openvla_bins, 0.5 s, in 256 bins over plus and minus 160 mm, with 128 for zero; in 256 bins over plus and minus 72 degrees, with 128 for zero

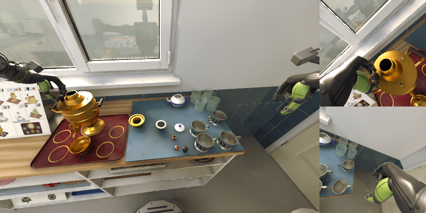R 407 -7 369, 1 75 67, 39 -61 68, 38, tips 15 10 124, 15 84 125, 6 43 74, -10 40 66, -22 39 60. L -460 -47 500, -1 75 66, 3 66 -75, 27, tips 15 -26 124, 24 -68 125, 6 -67 125, -10 -41 57, -22 -41 52. Base. Head -6 42. Camera 545, 0 -74 -67

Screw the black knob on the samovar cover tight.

128 128 128 128 128 128 101 128 128 128 128 128 128 128 128 128 128 128 128 128 128 128 129 127 128 128 60 68 74 128 129 128 128 128 128 128 128 128 128 129 132 128 129 132 128 128 128 128 128
